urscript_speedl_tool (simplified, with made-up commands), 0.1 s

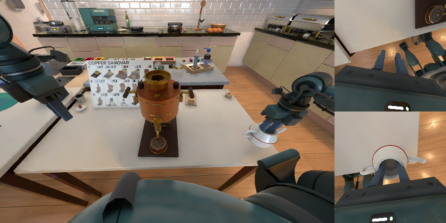R 409 369 284, 0 100 0, 100 0 7, 35. L -304 227 231, 0 100 0, 89 0 -45, 28. Base. Head -17 43. Camera 509, 0 68 73, 100 0 0

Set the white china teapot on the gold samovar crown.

right: speedl(in_tool([0.037, -0.061, -0.122, 0.00, 0.01, -0.75]), a=5)
right: rq_move(168)
left: speedl(in_tool([0.000, 0.000, 0.000, 0.00, 0.00, 0.00]), a=5)
left: rq_move(191)
set_base([0.000, 0.000, 0.00])
set_head([0.00, 0.00])
